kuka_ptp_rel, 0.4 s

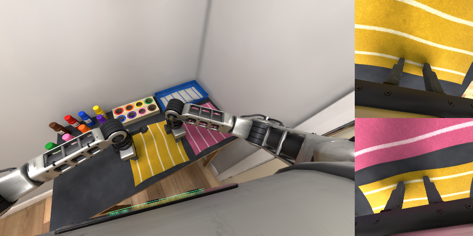R joints 37 21 -66 97 -138 95 -39, 368 -60 782, 0 0 -100, -98 -21 0, 39. L joints 33 39 -68 113 45 -89 -12, 324 140 780, 0 0 -100, -98 -22 0, 39. Torso joints 451. Base. Head -12 55. Camera 111 -15 1313, 56 -12 -82, -21 -98 0

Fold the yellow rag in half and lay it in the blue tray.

R: PTP_REL {A1 -0.11, A2 -0.01, A3 -0.12, A4 -0.34, A5 -0.13, A6 -0.37, A7 -0.14}
L: PTP_REL {A1 -0.30, A2 -0.18, A3 -0.23, A4 -0.81, A5 -0.42, A6 0.72, A7 -0.32}
